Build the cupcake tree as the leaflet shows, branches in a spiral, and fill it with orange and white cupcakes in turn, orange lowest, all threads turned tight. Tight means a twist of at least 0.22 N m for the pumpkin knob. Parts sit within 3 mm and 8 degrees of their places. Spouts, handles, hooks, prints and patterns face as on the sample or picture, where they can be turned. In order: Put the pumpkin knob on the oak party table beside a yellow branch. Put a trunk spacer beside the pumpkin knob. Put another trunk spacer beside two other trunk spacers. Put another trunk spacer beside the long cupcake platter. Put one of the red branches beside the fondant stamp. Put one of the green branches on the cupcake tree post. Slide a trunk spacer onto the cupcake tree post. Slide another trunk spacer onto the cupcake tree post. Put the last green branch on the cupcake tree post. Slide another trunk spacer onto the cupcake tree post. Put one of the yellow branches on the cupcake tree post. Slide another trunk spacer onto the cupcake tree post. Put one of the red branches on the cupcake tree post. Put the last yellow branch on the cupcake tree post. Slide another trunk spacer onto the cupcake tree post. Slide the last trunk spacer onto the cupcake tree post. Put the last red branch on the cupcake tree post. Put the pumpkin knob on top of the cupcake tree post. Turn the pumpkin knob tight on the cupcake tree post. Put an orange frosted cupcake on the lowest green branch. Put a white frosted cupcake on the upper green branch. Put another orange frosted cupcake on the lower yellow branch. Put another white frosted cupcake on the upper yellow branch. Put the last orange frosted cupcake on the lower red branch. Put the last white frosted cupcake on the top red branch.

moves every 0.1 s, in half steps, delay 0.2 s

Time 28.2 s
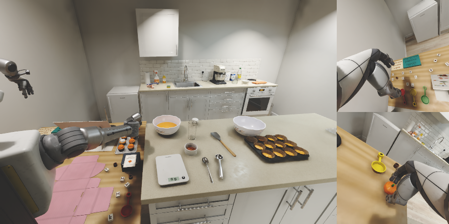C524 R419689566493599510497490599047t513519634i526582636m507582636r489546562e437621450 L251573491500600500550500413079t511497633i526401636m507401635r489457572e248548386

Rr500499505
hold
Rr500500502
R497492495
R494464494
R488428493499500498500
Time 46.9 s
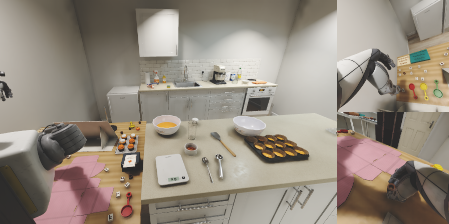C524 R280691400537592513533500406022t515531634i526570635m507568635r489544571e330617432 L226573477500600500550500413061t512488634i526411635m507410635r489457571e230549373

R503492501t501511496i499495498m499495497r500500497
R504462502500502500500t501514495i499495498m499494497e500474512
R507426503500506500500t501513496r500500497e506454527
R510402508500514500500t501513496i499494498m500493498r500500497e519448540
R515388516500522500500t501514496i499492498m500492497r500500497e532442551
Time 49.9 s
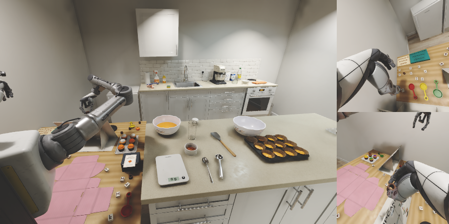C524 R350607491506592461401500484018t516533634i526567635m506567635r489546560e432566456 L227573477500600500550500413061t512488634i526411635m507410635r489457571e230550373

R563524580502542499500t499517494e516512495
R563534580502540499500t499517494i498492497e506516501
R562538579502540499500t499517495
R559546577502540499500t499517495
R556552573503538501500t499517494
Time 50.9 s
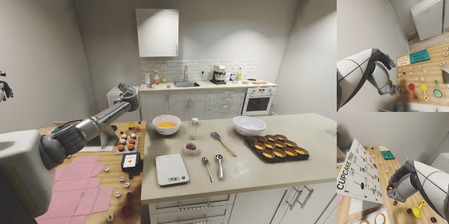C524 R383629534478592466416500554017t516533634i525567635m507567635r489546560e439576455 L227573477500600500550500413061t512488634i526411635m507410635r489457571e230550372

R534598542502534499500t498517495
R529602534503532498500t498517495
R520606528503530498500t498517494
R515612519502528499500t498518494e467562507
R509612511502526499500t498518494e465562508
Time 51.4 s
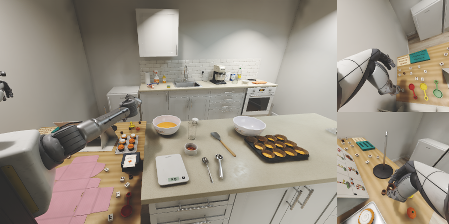C524 R395657549469592476441500580017t516533634i525567635m507567635r489546560e435588457 L227573477500600500550500413061t512488634i526411635m507410635r489457571e230549372

R502596503502522499500t498517495e470556505
R497576499502516499500t498517495
R495542496502510499500t498517495
R496512493t498517495
Rt497514496i499494499m500492497
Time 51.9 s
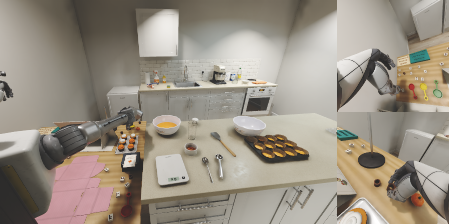C524 R397683553465592483458501591017t516533634i525567635m507567635r489546560e430603458 L227573477500600500550500413061t512488634i526411635m507410635r489457571e230550372

Rt497511497i499495499m500494498
Rt497511497
Rt497512496
R496496493t497512496
R495494492t497512496m500493497
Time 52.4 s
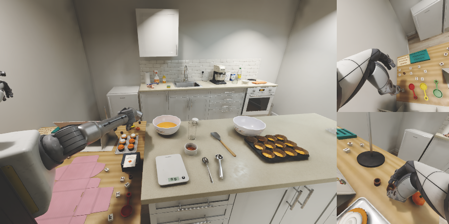C524 R397684552465592484459500591018t516533634i525567635m507567635r489546560e430604458 L227573477500600500550500413061t512488634i526411635m507410635r489457571e230550372

R495494492t497512497
Rt496512497
Rt496512497
Rt496512496
Rt496512496
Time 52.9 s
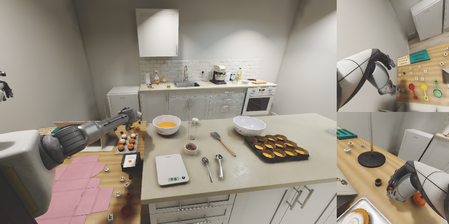C524 R396684552465592484459500591018t516533634i525567635m507567635r489546560e431603457 L227573477500600500550500413061t512488634i526411635m507410635r489457571e230550372

R500508496t496512496
R500522496t496512497
R498530494t496512497
R498528494t496512497
R498514494t496512496
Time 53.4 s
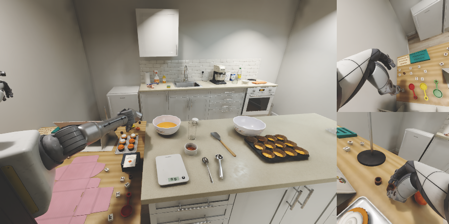C524 R396687552465592484459500591018t516532634i525567635m507567635r489546560e429605458 L227573477500600500550500413061t512488634i526411635m507410635r489457571e230550372

R498502494t496512496
Rt496512496
Rt496512497
Rt496512497
Rt496512497
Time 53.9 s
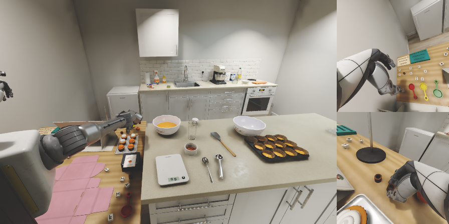C524 R396691552465592484459500591018t516533634i525567635m507567635r489546560e425610458 L227573477500600500550500413061t512488634i526411635m507410635r489457571e230550372

R500494493t496512496
Rt496512496
Rt496512496
Rt496512497
R498494494t496512497
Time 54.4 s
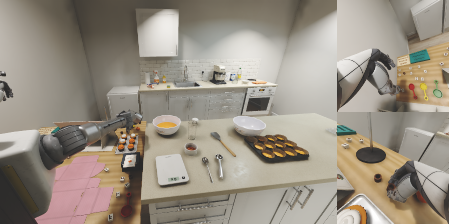C524 R397691552465592484459500591018t516533634i525567635m507567635r489546560e426609458 L227573477500600500550500413061t512488634i526411635m507410635r489457571e230550372

Rt496512497
Rt498506498i500497499m500496498
Rt500501500i500499500m500499500
Rt500499500i500501500m500501500
hold
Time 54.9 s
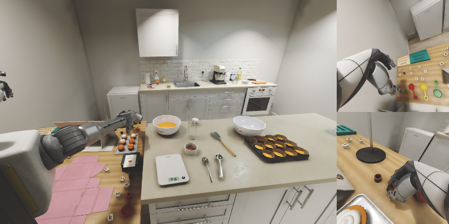C524 R396691552465592484459500591019t516532634i526567635m507567635r489546560e426609458 L227573477500600500550500413061t512488634i526411635m507410635r489457571e230550372

Rt500500499i500502500m500501500
Rt500499500m500501500
Rt499496500i500505500m500505500
Rt499492500i500509500m500510500r500498505
Rt498489500i500512500m500512500r500497507
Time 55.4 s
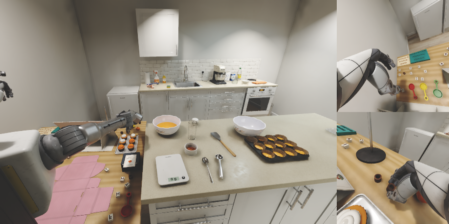C524 R397691552465592484459500591023t515530634i526569635m507569635r489546560e426609458 L227573477500600500550500413061t512488634i526411635m507410635r489457571e230550372

Rt498488500i500512500m500513500r500497507
Rt498488500i500512500m499512500r500499506
Rr500500504
Rt499496500i500505500
Rm500502500r500500502
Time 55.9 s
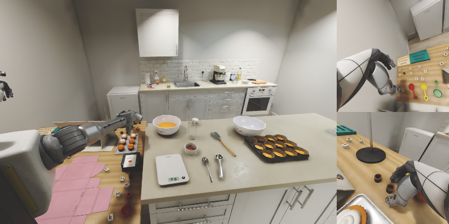C524 R397691552465592484459500591056t513514634i526586635m507587635r489543569e426609458 L227573477500600500550500413061t512488634i526411635m507410635r489457571e230550372

Rr500500501
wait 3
R498494494
hold
R501480494
R506450494
R509420492
R510400489e545430493
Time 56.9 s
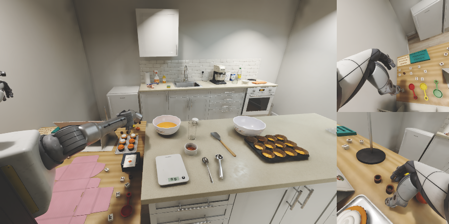C524 R397688552465592484459500591062t512512634i526589635m507590635r489543571e427608458 L227573477500600500550500413061t512488634i526411635m507410635r489457571e230550372

R510392482e545420488
R510390475e547422484
R508394464e549426476
R506400454e551428465
R507414444e551436460
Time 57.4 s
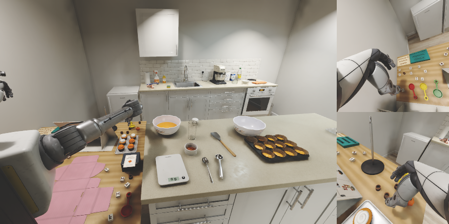C524 R399664549465592484459500591062t512512634i526589635m507590635r489543571e443587453 L227573477500600500550500413061t512488634i526411635m507410635r489457571e230550372

R507442441e543454463
R504464455
R500484478
R498496494
hold
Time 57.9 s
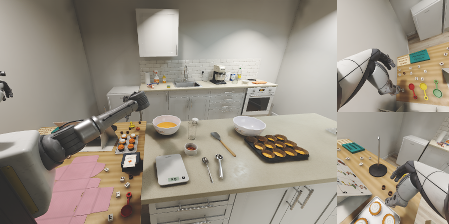C524 R401645536465592484459500591062t512512634i526589635m507590635r489543571e457571442 L227573477500600500550500413061t512488634i526411635m507410635r489457571e230550373

hold
hold
hold
R501496497
hold
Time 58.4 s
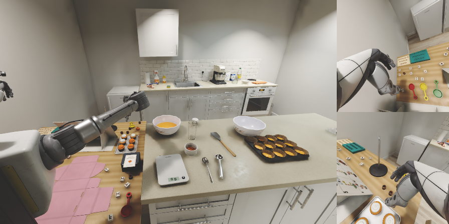C524 R401645536465592484459500591062t512512634i526589635m507590635r489543571e457570442 L227573477500600500550500413061t512488634i526411635m507410635r489457571e230550373

R499498498
hold
hold
hold
R500490496e493498507 L500492496e505496508
R500478496e493484507 L500478496e505484508
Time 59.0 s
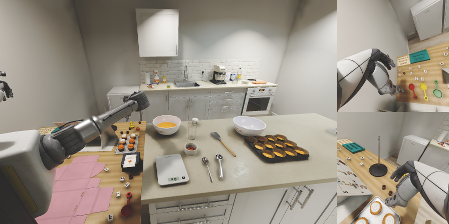C524 R401645536465592484459500591062t512512634i526589635m507590635r489543571e457571442 L227573477500600500550500413061t512488634i526411635m507410635r489457571e230550373

R498462497e493472507 L500464496e505470508
R498450497e494464506 L498454494e508460509
R500446496e493462504 L498448494e511458510
R500454496e494466506 L500454496e509464511
R499458498e493466507 L501458497e506464510
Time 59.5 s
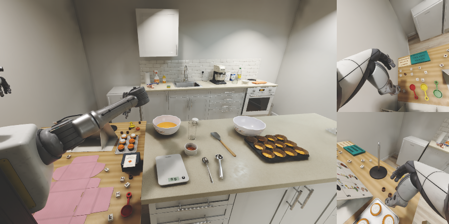C524 R401636536465592484459500591062t512512634i526589635m507590635r489543571e457564442 L227564477500600500550500413061t512488634i526411635m507410635r489457571e230543373

R499456498e493462507 L501458497e505460508
R500454496e493462507 L500458496e504458507
R500456496e494462506 L498458494e504462507
R500454496e493462507 L498454494e505460508
R500456496e493462507 L500456496e505460508
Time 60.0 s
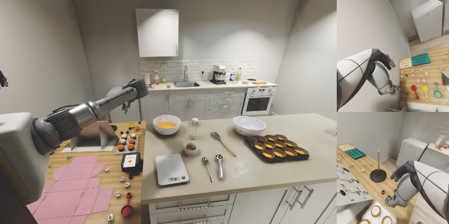C524 R401624536465592484459500591062t512512634i526589635m507590635r489543571e457552442 L227552477500600500550500413061t512488634i526411635m507410635r489457571e230531373

R500464496e491464508 L500466496e503464508
R498478497e489478509 L500480496e502476506
Re491494508 L500492496
hold
hold
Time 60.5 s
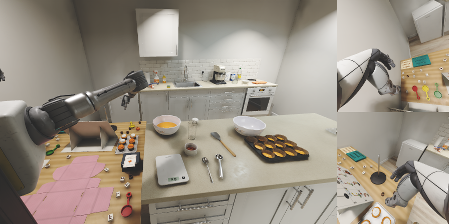C524 R401616536465592484459500591062t512512634i526589635m507590635r489543571e457542442 L227544477500600500550500413061t512488634i526411635m507410635r489457571e230521372

hold
hold
B499501498
B497508492
B494518483
B490528472
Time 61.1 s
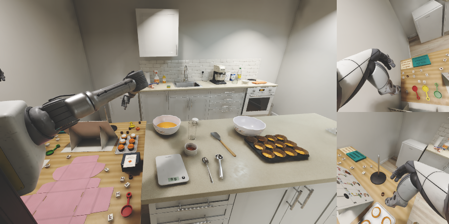C524 R402616536465592484459500591062t512512634i526589635m507590635r489543571e457541441 L227544477500600500550500413061t512488634i526411635m507410635r489457571e230521372

B486537462
B483545455
B481552448
B480557443
B480561439
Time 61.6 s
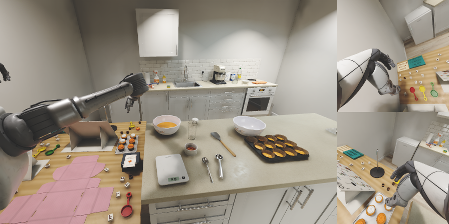C524 R415616516463592488470500595062t512512634i526589635m507590635r489543571e459541415 L235544478500600500539500408061t512488634i526411635m507410635r489457571e224521373

B479562437
R496496498 B479561438
B480559440
B481556444
B482550450
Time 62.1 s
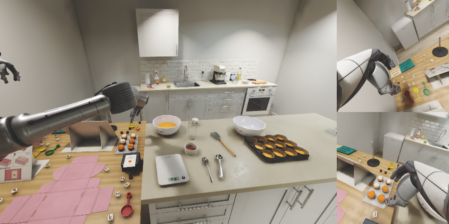C524 R434616472461592497493500600062t512512634i526589635m507590635r489543571e454541365 L250544477500600500517500401061t512488634i526411635m507410635r489457571e216521378

B485543457
B488534465
B491525474
B494515485
hold
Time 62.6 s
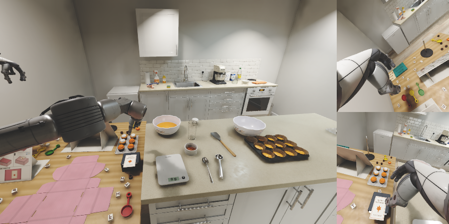C524 R441616435461592504511500599062t512512634i526589635m507590635r489543571e441542327 L261544473500600500499500400061t512488634i526411635m507410635r489457571e211521382

hold
hold
hold
hold
hold
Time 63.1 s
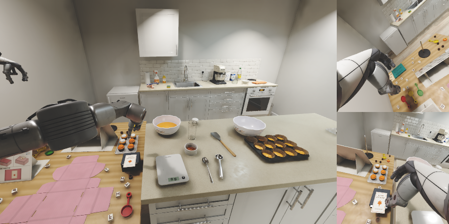C524 R442616431461592505513500599062t512512634i526589635m507590635r489543571e439542321 L263544473500600500496500400061t512488634i526411635m507410635r489457571e210521383

hold
hold
hold
hold
hold
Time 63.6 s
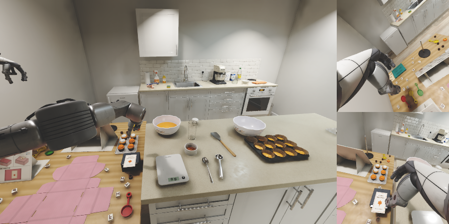C524 R442616430462592505513500599062t512512634i526589635m507590635r489543571e439541321 L262544473500600500497500400061t512488634i526411635m507410635r489457571e209521383

Re503520501
Re507536496
Re507540496
Re506542494
Re505542497
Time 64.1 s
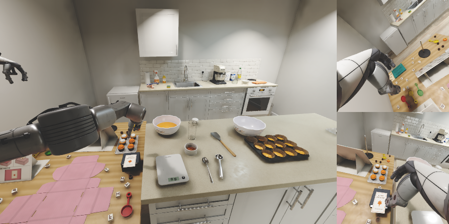C524 R442616430462592505513500599062t512512634i526589635m507590635r489543571e440545320 L263544473500600500497500400061t512488634i526411635m507410635r489457571e209521383

R496498498e504546500
Re503550498
Re502556499 Le510502505
Re499560503 Le509502503
Re497564507
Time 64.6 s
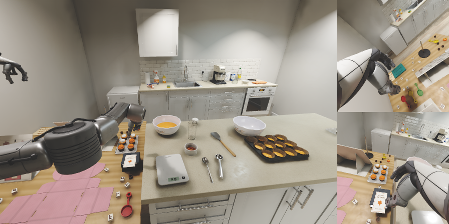C524 R442616430461592505513501599062t512512634i526589635m507590635r489543571e442555317 L263544473500600500497500400061t512488634i526411635m507410635r489457571e209521383

Re494566506
Re490572511
Re485578514
Re480578520
Re474580526
